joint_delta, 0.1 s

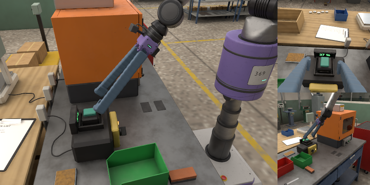R joints 67 43 110 53 -18 -30, 285 -869 231, 0 -65 -76, -100 5 -5, 102. Torso joints 350. Camera 975 -858 700, -82 17 -55, 20 98 0

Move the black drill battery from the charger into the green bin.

R509508468596531362500
